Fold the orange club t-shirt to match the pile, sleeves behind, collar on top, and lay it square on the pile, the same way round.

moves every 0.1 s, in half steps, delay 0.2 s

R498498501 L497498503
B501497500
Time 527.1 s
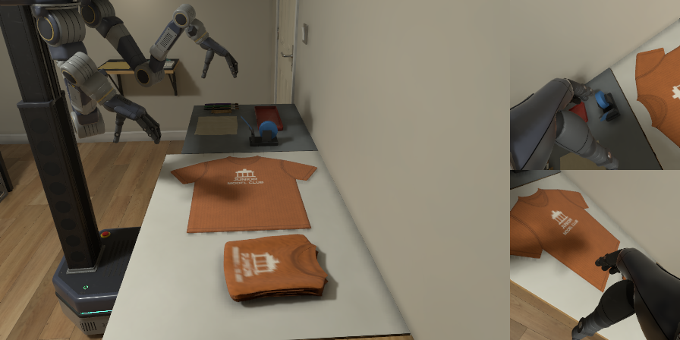C528 R412607498500600500599500512096t515488623i521606624m504606625r487607622l472604602e360609537 L466584598500600500401500488096t515512623i521394624m504394625r487393622l472396602e393589622

B504490499
R497500500 B507480498
B510470497
B513462496
B516454495
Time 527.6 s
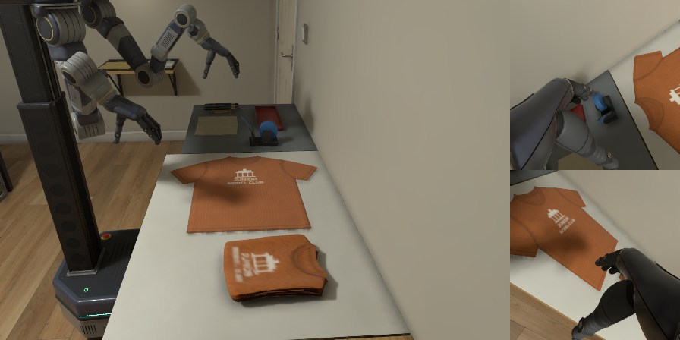C528 R414606493500600500599500512096t515488623i521606624m504606625r487607622l472604602e362609533 L468584593500600499401500488096t515512623i521394624m504394625r487393622l472396602e395589618

L499500496 B518448494
B520443494
B521441494
B521439494
B521440493
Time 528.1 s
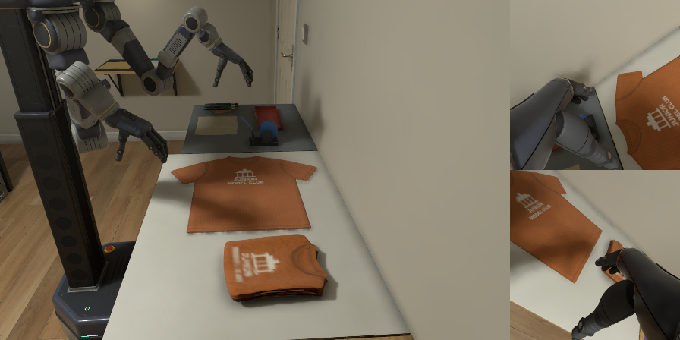C528 R426607464500600500600500510096t515488623i521606624m504606625r487607622l472604602e373609508 L481584563500600500400500490096t515512623i521394624m504394625r487393622l472396602e407589592

B520442494
B519446494
B517451495
B515458496
B512466497
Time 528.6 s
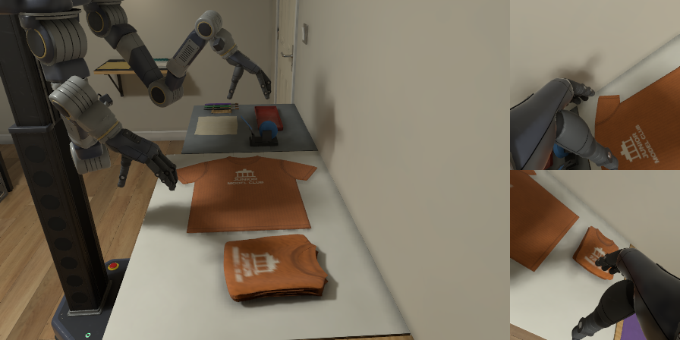C528 R437607432500600500600500507096t515488623i521606624m504606625r487607622l472604602e386609476 L495585529500600500400500493096t515512623i521394624m504394625r487393622l472396602e422589560

B508475497
B505485498
hold
hold
hold
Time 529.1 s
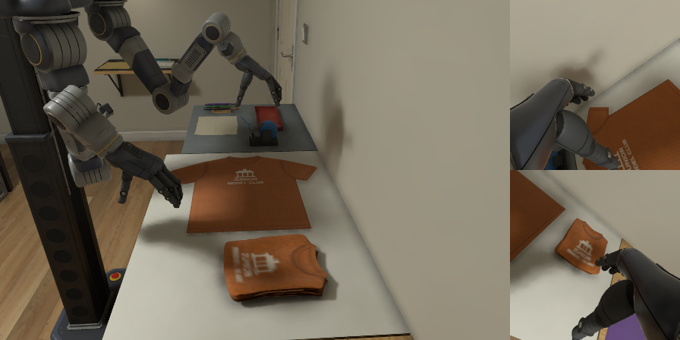C528 R442607417500600501600500506096t515488623i521606624m504606625r487607622l472604602e392609460 L501585514500600500400500493096t515512623i521394624m504394625r487393622l472396602e430589543

hold
hold
hold
hold
hold
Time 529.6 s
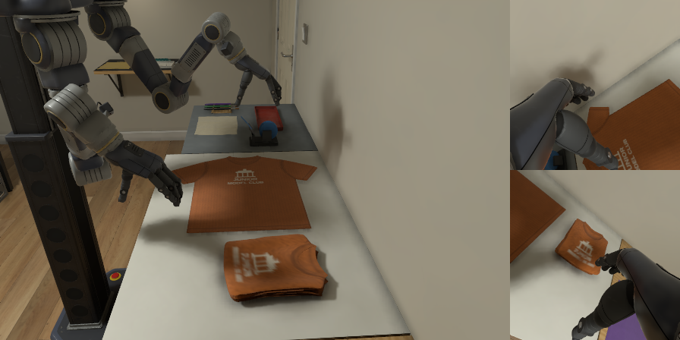C528 R442607418500600500600500506096t515488623i521606624m504606625r487607622l472604602e393609460 L501585515500600500400500493096t515512623i521394624m504394625r487393622l472396602e430589543

hold
R531508531t500505501i500496501m500495500r500495500l500497502 L501520530t500495501i500504501m500505500r500505500l500503502
R566518555t500512501i500488501m500488500r500488500l500491505 L506544555t500489501i500512501m500512500r500512500l500509505
R577522566t500512501i500486501m500488500r500488500 L508552566t500488501i500514501m500512500r500512500
R576522567t500512500i500489500m500488500r500488500l501491504 L506550565t500487500i500511500m500512500r500512500l501509504
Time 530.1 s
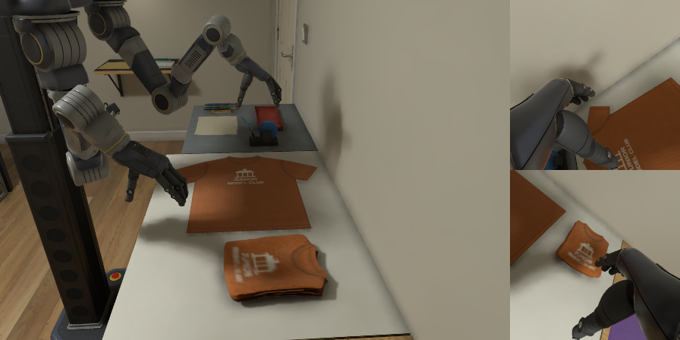C528 R447608421499600500600500507096t515491624i521602625m504603625r488603622l472602603e391609460 L502588518500600500400500493096t515509624i521398625m504397625r488397622l472398603e429590544

R573524564t500511500i500490500m500488500r500488500l501490503 L505550560t500488500i500510500m500512500r500512500l501510503
R570526559i500497500m500498500r500494500l500494502 L506550557t500493500i500503500m500502500r500507500l500506502
R567526556t500503500i500499500m500498500l500496501 L506548555i500501500m500502500r500502500l500504501
R567526556t500505500i500498500m500498500r500498500l500498500 L506548555t500495500i500502500m500502500r500502500l500502500
R564528553t501515499i500492500m500494500 L506548552t501485499i500508500m500506500
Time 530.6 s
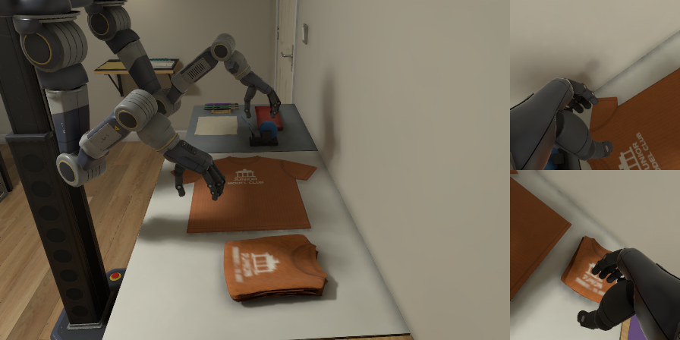C528 R467615438499600500600501506063t515509624i521586626m504588625r488586622l472588609e387609460 L504602535500600500400500494064t515491624i521414626m504412625r488414622l472412609e421598552

R562528550t500501500i500500499m500499500 L505548550t500499500i500500499m500501500
R557528547i500500499m500499500 L505548547t500504500i500500499m500501500
R554530544i500502500 L505548547i500498500
R553530542t500497500 L506548545
R550530539 L506548542
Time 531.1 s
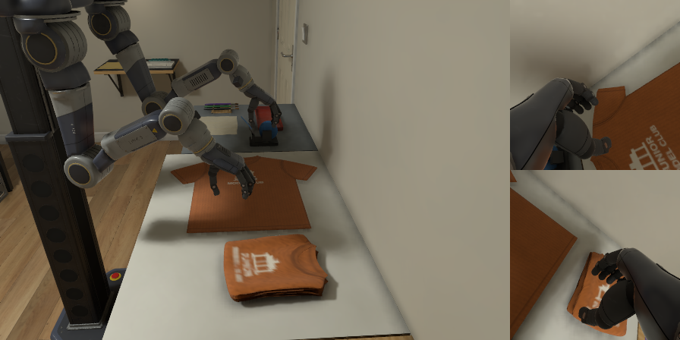C528 R485623451499600500600501506057t515512624i521584625m504584625r488584622l473586609e392609459 L507615548500600500400500494057t515488624i521416625m504416625r488416622l473414609e414602558

R546530534t500499500 L505546540
R544532531 L503546539
R541532528 L504546536
R539532525 L504546533
R537534524 L505546532
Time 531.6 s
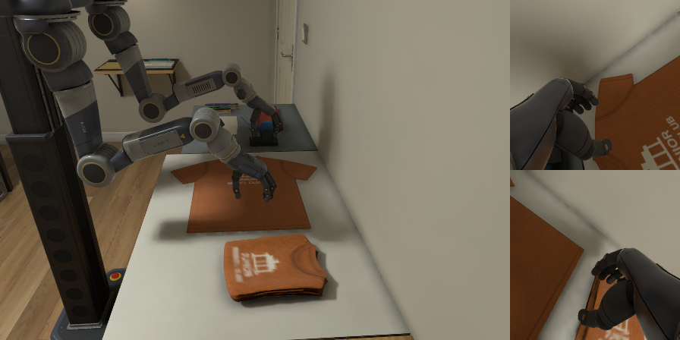C528 R498632461499600500600501506059t515510624i521584625m504584625r488584622l473586609e400609459 L509629560500600500400500494058t515489624i521416625m504416625r488416622l473414609e410604561

R536534522 L505546532
R532536520 L504544530
R531536519 L503544526
R530538517 L503544526
R527540517 L503544523
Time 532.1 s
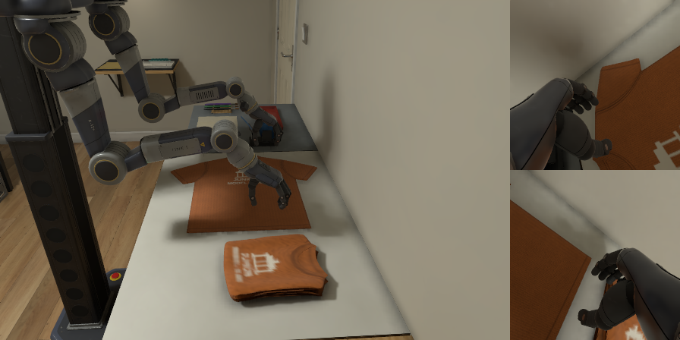C528 R509642467499600500600501507059t515510624i521584625m504584625r488584622l473586609e407607460 L510642568500600500400500494058t515489624i521416625m504416625r488416622l473414609e408605563

R526540515 L503542523
R523540512 L504542520
R520540509 L504542520
R518540506 L503540516
R511524504 L500524510
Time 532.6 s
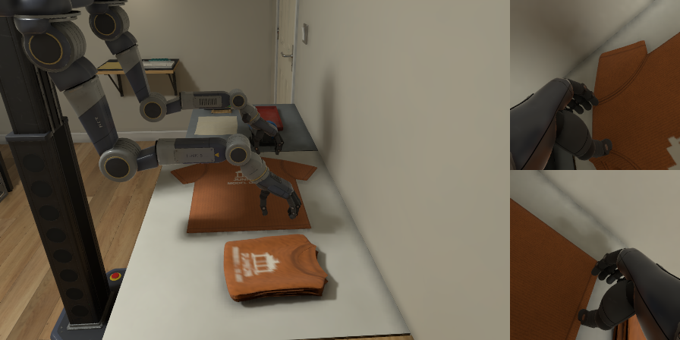C528 R517654471499600500600501506059t515510624i521584625m504584625r488584622l473586609e413606461 L512654574499600500400499494058t515489624i521416625m504416625r488416622l473414609e409605564

hold
hold
hold
hold
hold
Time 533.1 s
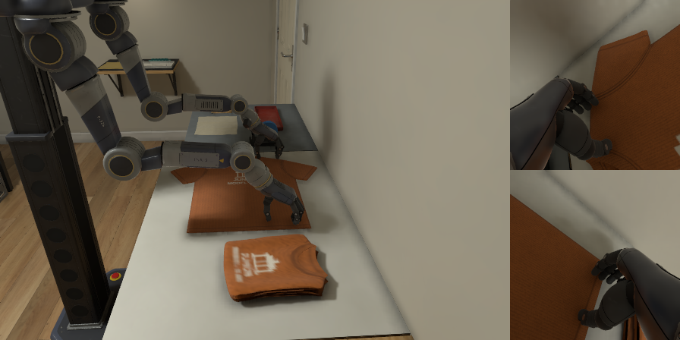C528 R519658472500600500600500506059t515510624i521584625m504584625r488584622l473586609e415605461 L512658576500600500400500493058t515489624i521416625m504416625r488416622l473414609e409604565

L499498498
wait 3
R497500500 L497502500499502498500
R497508497500502497500 L499508498
R497514497 L499512498500500497500
R499516498500500497500 L499512498
R499516498500500497500 L497514500500500497500
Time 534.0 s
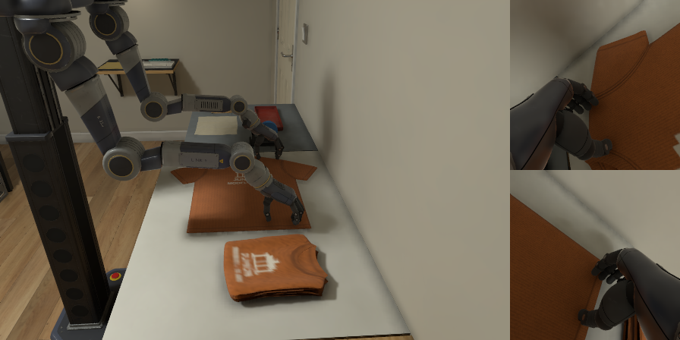C528 R519659472500600500600499506059t515510624i521584625m504584625r488584622l473586609e415605461 L512659576500600500400500494058t515489624i521416625m504416625r488416622l473414609e409605565

R497514500500500497500 L499514498
R497512500500500497500 L499512498
R496514498
L497510500
R497512500t500501500
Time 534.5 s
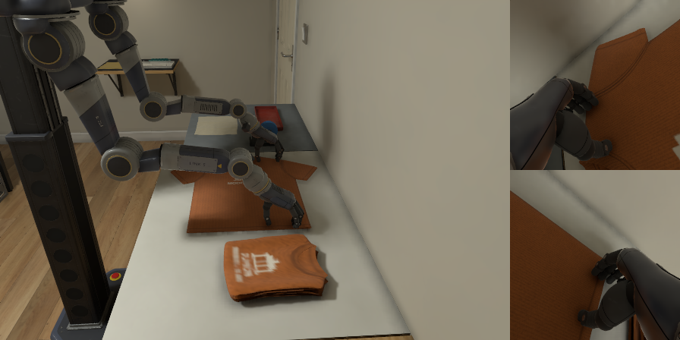C528 R519662471503600500600497506059t515509624i521584625m504584625r488584622l473586609e414605461 L513662576503600500400503494059t515490624i521416625m504416625r488416622l473414609e409605565

hold
L497508500
R494510499
Rt500502501 L497506500
Rt500502501
hold
Rt500503500 Lt500498501
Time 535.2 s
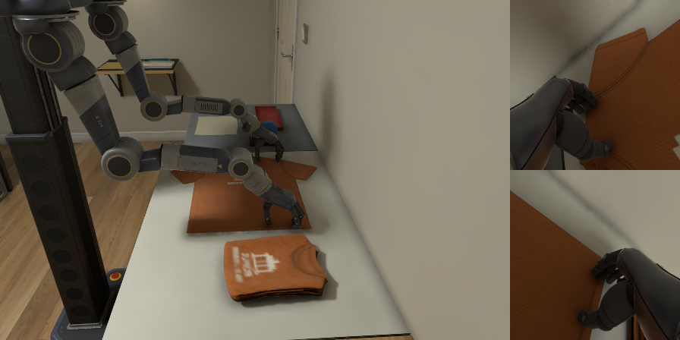C528 R519662471503600500600497506060t515509624i521584625m504584625r488584622l473586609e415605461 L513662576502600500400502494059t515491624i521416625m504417625r488416622l473414609e409604565

R496510498t500501500r500497500l500497500
Rt500505500i500497500m500498500r500494500l500494500
Rt500507500i500496500 Lt500498500
Rm500498500 Lt500497500i500502500m500501500r500506500l500506500
Rt500506500i500498500m500498500r500498500l500498500 Lt500493500i500504500m500502500
Rt500504500r500497500l500498500 Li500504500
Ri500499500m500498500r500498500l500498500 Lt501490499i500505500m500503500r500502500l500502500
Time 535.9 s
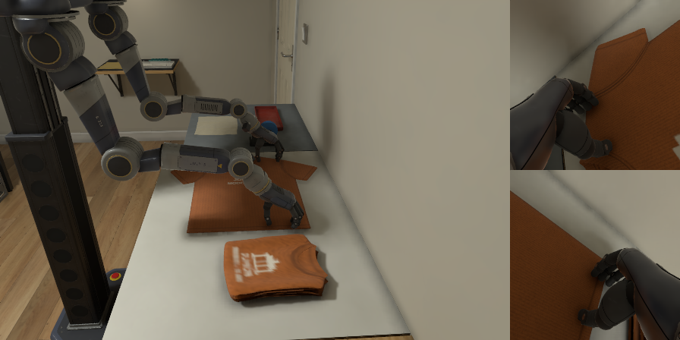C528 R519662471503600500600497506055t515511625i521580625m504582625r488578622l473580609e415605461 L513662576502600500400502494059t515490625i521417625m504417625r488418622l473416609e409604565

Rt500503500m500499500r500501500l500501500 Lt501488498i500506499m500504499r500503500l500502500
Rt500502500r500501500l500501500 Lt501488498i500506499m500506499r500504500l500504500
Rt500507500i500497500m500499500r500498500l500498500 L497506500t500492499i500505499r500505500l500505500
R496508498t501511499i500495499m500497499 L497506500t500498500i500503500m500504500r500505500l500505500
Rt501512499 Lt500501501r500504500l500504500
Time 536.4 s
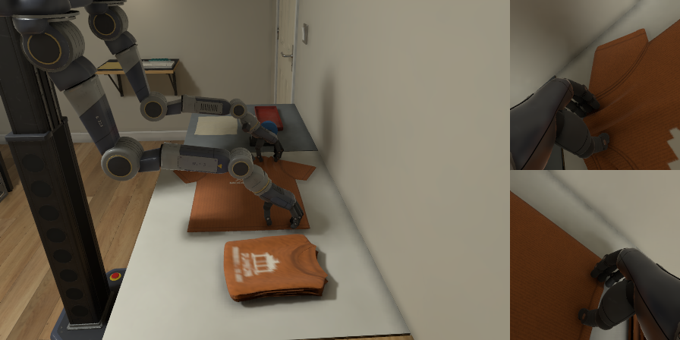C528 R519662471503600500600497506054t515511625i521579625m504580625r488577622l472579609e415605461 L513662576502600500400502494040t515479623i521425625m504422625r488424622l473422609e409605565

Rt501513498i500494499m500496499r500497500l500497500
Rt500508499m500496500r500496500l500496500 Lt500503501i500499501m500500501r500499500l500499500
R496508501t500503500i500497500r500496500l500496500 Lt500505501i500496501m500498501r500495500l500495500
R496508501t499499501m500498501r500496500l500496500 Lt500506501m500497501r500493500l500493500
Rt499498501i500500501 Lt500507501i500496500m500497500
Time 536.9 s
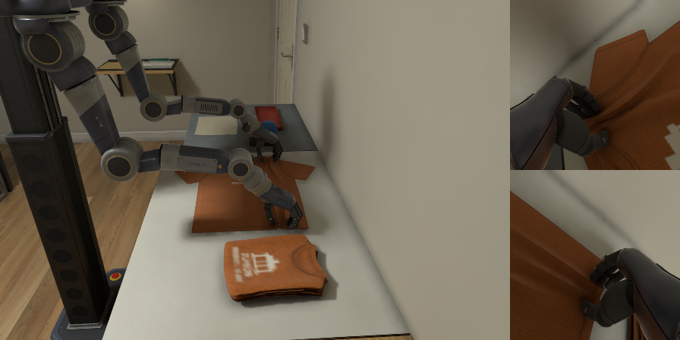C528 R519662471503600500600497506034t516524623i521572624m504575624r488572622l472574609e414605461 L513662576502600500400502494036t515477624i521427625m504426625r488429622l472427609e409605565

R497510500m500499500r500498500l500498500 Lt500507501i500497500
Rm500498500r500498500l500498500 Lt500507501
Rt500498501i500499500r500498500l500498500 Lt500507500
Lt500501500i500501500r500504500l500504500
Rt500497501i500501500m500501500r500502500l500502500 L494506499t500494500i500503500m500502500r500506500l500505500
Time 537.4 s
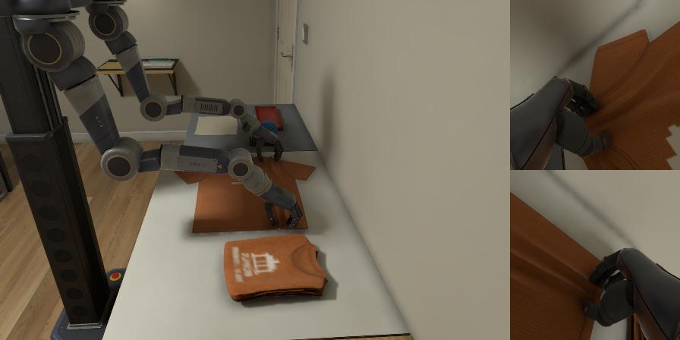C528 R519662471503600501600497506033t515524624i521571625m504573625r488568622l472570609e414605461 L513662576503600500400503494044t515481624i521422625m504422625r488422622l472421609e409605565

Rt500496500i500503500m500502500r500507500l500507500 L494506499t501488498i500506499m500503499
Rt500495500i500504500m500503500r500508500l500508500 Lt501487498i500506499m500503499r500502500
Rr500506500 Lt501492499m500503500r500502500l500502500
Rt500494501i500502500 Lt500499500r500502500l500503500
Rt500498501i500499500r500496500l500496500 L497504500t499502501r500503500l500503500
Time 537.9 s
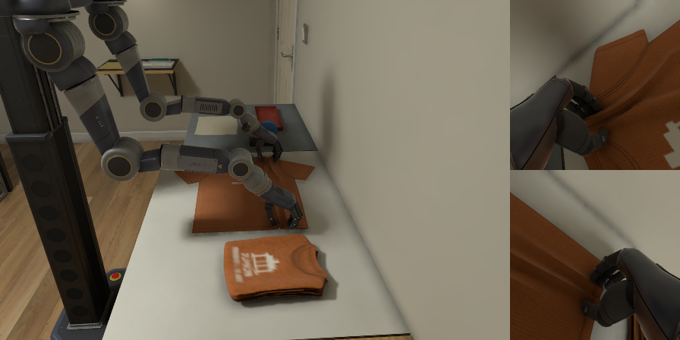C528 R519662471503600501600497506036t515523623i521573625m504574625r488573622l472575609e415605461 L513662576502600500400502494032t516473623i521427625m504425625r488428622l472425609e409605565

Rt500504500i500497500m500498500r500494500l500494500 L497506500m500501500l500503500
Rt500508499i500495499m500497499 L497506500500500500500t499503501i500500501r500502500
hold
Rt501509498i500495499m500497499r500498500l501499500 Lt499502500i500501500m500501500r500501500
Rt501508499i500496500m500497500l501499500 Lt499502501r500501500l500501500
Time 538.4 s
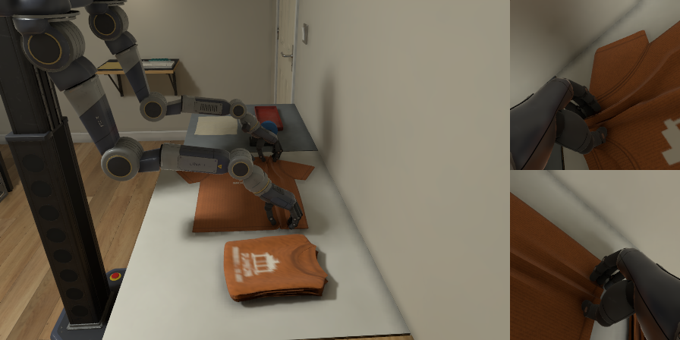C528 R519662471503600500600497506032t515525623i521571625m504573625r488570622l472572609e414605461 L513662576503600500400503494028t516471623i521429625m504427625r488431622l472430609e409605565

Rt501511498i500494499m500496500r500498500l500498500 L494508499t500499500i500502500m500502500
Rt501510498i500493499m500496500r500498500l500498500 L494508499t500494499i500504500m500503500
R494508499t500506499m500496500r500497500l500497500 Lt500490498i500506499m500504500r500501500l500501500
R494508499t499500500i500498500r500496500l500496500 Lr500502500l500502500
R494510499t499496502i500500501m500499501r500496500l500496500 Lt500497500r500503500l501503500
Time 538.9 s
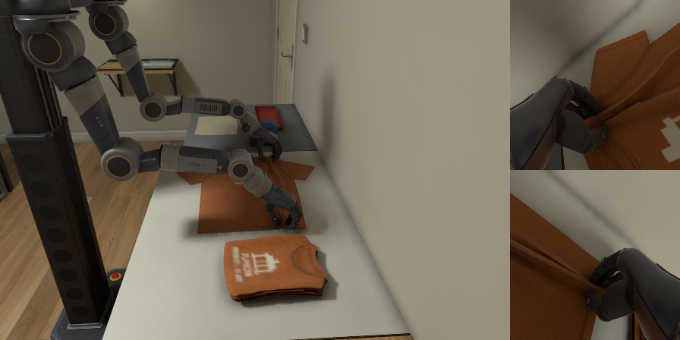C528 R519662471504600501600496506012t517539621i521564624m504568624r488567622l472569609e414605461 L513662576503600500400503494025t516470623i521431625m504429625r488433622l472431609e409605565

Rt499494502i500502501l500497500 Lt500502501i500500501
Rt499493502r500498500l500498500 Lt499504502r500502500l500502500
R494512499t499494502r500498500l500498500 Lt499505501r500502500l500502500
Rt499494502i500502501r500499500l500499500 Lm500501500
Rt499493502i500502501r500501500l500501500 L496510501t500505501i500499500r500499500l500499500
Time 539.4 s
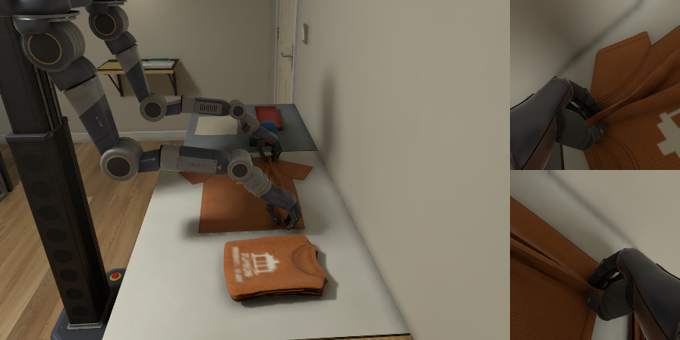C528 R519662471504600501600496506012t516537622i521562624m504566624r488562622l472564609e414605461 L513662576504600500400504494016t516465623i521435625m504432625r488436622l472434609e409605565

Ri500504501m500502501r500502500l500502500 Lt500505501
Rt499498502i500501501m500501501r499500500l501500500 Lt500500501i500501500r500501500l500501500
Rt500502500i500499500m500500501r500499500l500499500 L494508499t500496499i500503499
R493512501t500501500 Lt500493498i500505499m500501500
R494512499t500504499i500496499m500498500r500498500l500499500 Lt501489497i500507499m500503500
R494510499t500506498i500496499m500497499r500499500l500499500 L497508500t501487495i500508498m500504499
Rt501510497i500494498m500497499 Lt502484494i499510497m500505499r500501500l500501500
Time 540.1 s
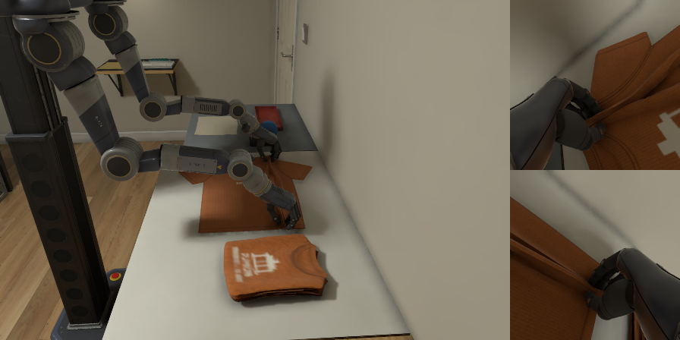C528 R519662471504600500600496506012t516538622i521563625m504565625r488561622l472563609e414605461 L513662576503600500400503494013t516463622i521437624m504434624r488438622l472436609e409605565

Rt501515494i500492497m500496499r500499500l500499500 Lt501485494i499510497m500505499r500502500l500502500
Rt502517493i500490497m500495499 Lt502482492i499511496m500505499l500502500
Rt502517492i499489497m500495499l500499500 L494508499t502481491i500513495m500505498r500503500l500502500
R494510499t502518491i499488496r500499500l500498500 Lt502480490m500505498l500502500
Ri499487496m500495499r500498500
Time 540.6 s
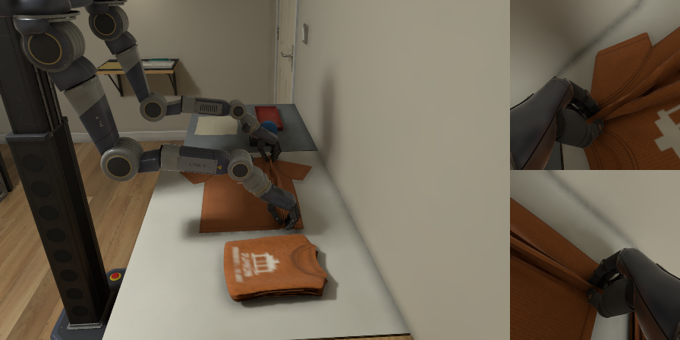C528 R519662471504600501600496506002t516544621i521560624m504561623r487560622l472562609e414605461 L513662576504600500400504494003t516457621i520440624m504439624r488439622l472438609e409605565

Rt502519491l500498500 Li499514496
Ri500486496m500494499 Lr500501500l500501500
Rt502520490i500486495m500494498r500499500l500499500 L494510499t502480490i499515495
Ri500485495r500498500l500499500 Lt502479490m500505498r500502500l500501500
Rt502521490m500494498l500498500 L494510499m500505499l500501500
hold
Lt502478490i499515495l500501500
Rt502522489i498485494m501493497r500499500 Lm500505498r500501500
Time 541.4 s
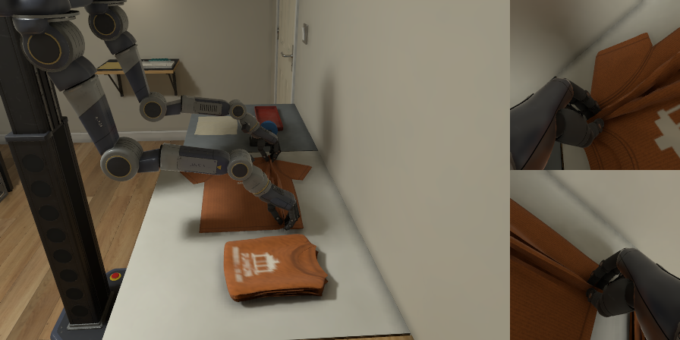C528 R519662471504600501600496506001t517544622i522559625m504559624r487556622l472558609e414605461 L513662576504600500400504494002t516457621i521440625m504440624r488443622l472441609e409605565

Li500516494m500506498r500502500l500501500
L496510501t503477489i500517494l500501500
hold
Lm501506498r500502499l500501500
hold
Lt502476488i499517493m501507497
L494510499l501501500
R493506498498500504500 L493504501i500518493
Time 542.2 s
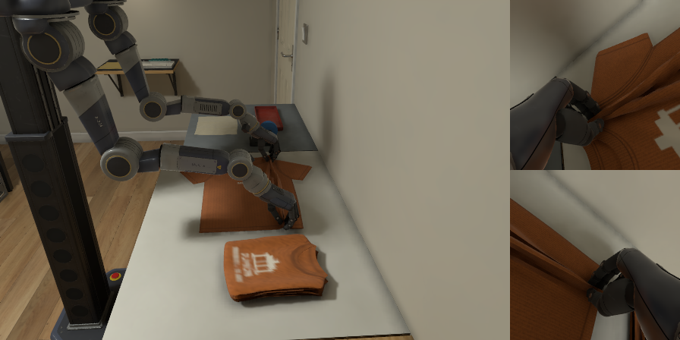C528 R519662471504600501600496506001t516544622i520559625m505559624r487555622l472557609e414605461 L513662576504600500400504494002t516457622i520440625m504441624r487445622l472443609e409605565

R490500498 L491498502501500504500
R487492497498500504500 L490492500r500501500
R486484499 L486484499
R486478499500500503500 L484478500501500502500
R485476497 L484476500
R482474497500500503500 L482474500500500503500
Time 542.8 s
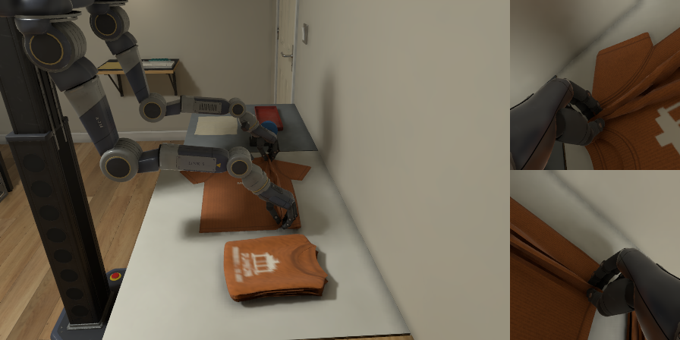C528 R518661471502600499600498506000t516544622i520559625m505559624r487555622l472557609e413606461 L511661576502600500400502494001t517457622i523440626m505441624r487445622l473444609e407605565

R477472498 L479474499
R472468500 L473470499
R465466498 L465466498
R459464497501500502500 L459464497
R456464497 L456462497
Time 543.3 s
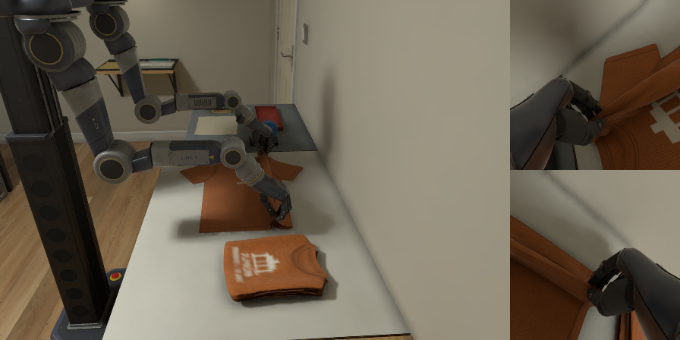C528 R512653471500600499600500506000t516544622i520559625m505559624r487555622l472557609e408607460 L506653576500600500400500494001t517457622i523440626m505441624r487445622l473444609e403607564

R456462497 L456462497500500503500
R457462499 L456462497
R459464497500500503500 L459464497
R462466498 L459466497
R462468498 L462468498
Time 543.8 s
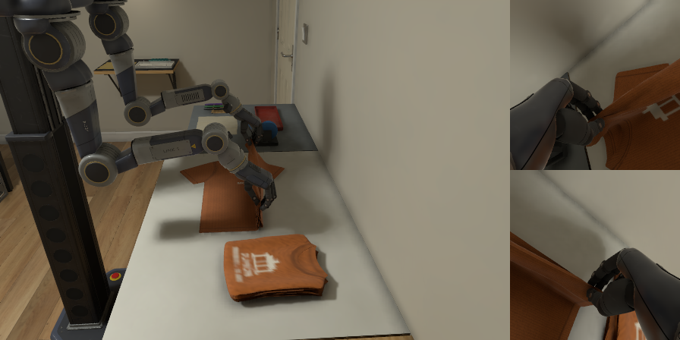C528 R501643470500600500600500506001t516544622i520559625m505559624r487555622l472557609e399609459 L495643575500600500400500494001t517457622i523440626m505441624r487445622l473444609e394609563

R465468498 L465468498500500503500
R467470498500500503500 L467470498
R467470498 L467470498
R467470498 L467470498500500503500
R469470497 L467470498
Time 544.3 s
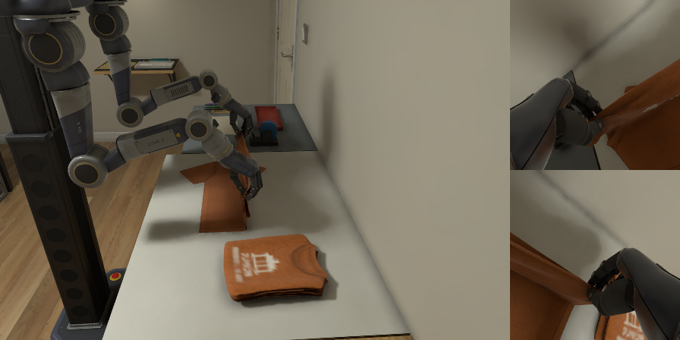C528 R491634469498600500600502506001t516544622i520559625m505559624r487555622l472557609e394609459 L485634574499600500400499494001t517457622i523440626m505441624r487445622l473444609e388609563

R469470497500500503500 L470470499
R469472497 L470472499
R470472499500500503500 L470472499500500503500
R470472499 L470472499
R472472500 L472472497500500503500
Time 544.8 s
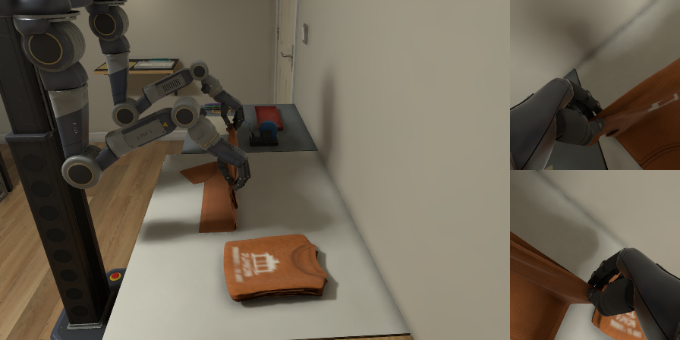C528 R483627469497600500600503505001t516544622i520559625m505559624r487555622l472557609e390609458 L477627574498600500400498494001t517457622i523440626m505441624r487445622l473444609e384609563

R473476499500500503500 L473474499
R483484498 L482484500
hold
hold
hold
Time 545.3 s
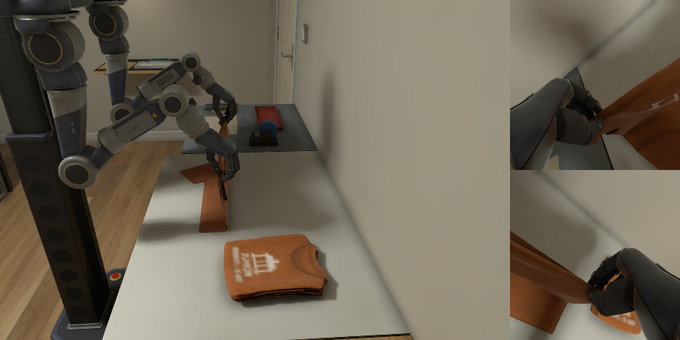C528 R476620469495600499600505505001t516544622i520559625m505559624r487555622l472557609e388609458 L470620573496600500400496494001t517457622i523440626m505441624r487445622l473444609e382609562

R497498500i500484494
hold
hold
hold
hold
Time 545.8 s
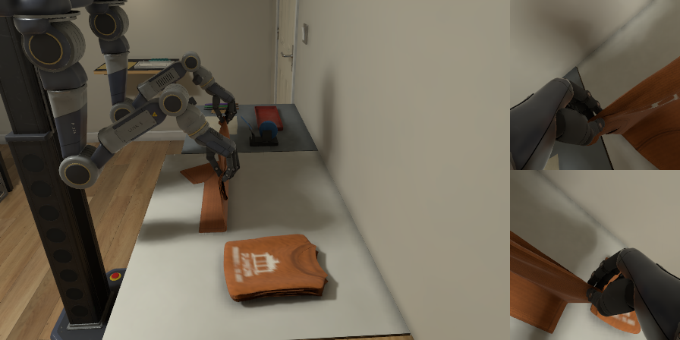C528 R476620469495600499600505505001t516544622i521559625m505559624r487555622l472557609e388609458 L470620573496600500400496494001t517457622i523440626m505441624r487445622l473444609e382609562

hold
hold
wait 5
R506502501 L506502501
R514506501500498500500 L516504500498502501500
R521508501 L520508499
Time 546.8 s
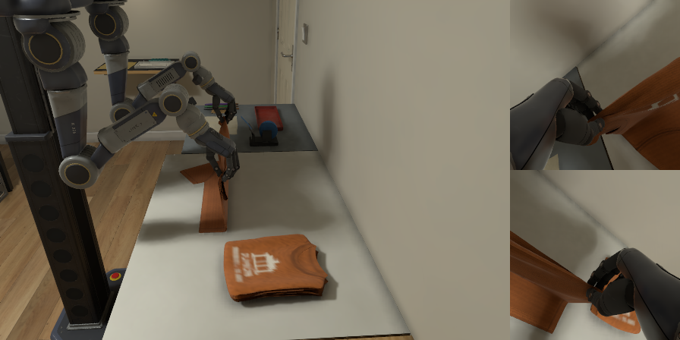C528 R476620469495600499600505505001t516544622i521559625m505559624r487555622l472557609e388609458 L470620573496600500400496494001t517457622i523440626m505441624r487445622l473444609e382609562

R523512499 L521510501
R521514501 L523514502501500502500
R523514502500500500500 L525514502
R527518501501500502500 L527518501
R530522501500500503500 L530524501500500503500
